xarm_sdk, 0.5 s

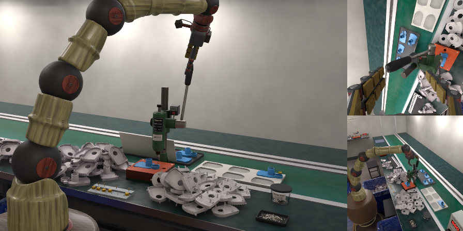R 737 -131 491, 46 41 -79, -79 -23 -57, 92. Base. Camera -725 -763 596, 89 42 -20, 43 -90 3
arm.set_servo_cartesian([736.9, -130.8, 491.5, -144.1, 12.7, -64.9])
arm.set_gripper_position(590)
base.move(0.0, 0.0, 0.0)

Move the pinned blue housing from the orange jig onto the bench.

arm.set_servo_cartesian([641.9, -80.6, 443.1, -148.2, -6.0, -60.1])
arm.set_gripper_position(284)
base.move(0.1, 0.0, 0.0)
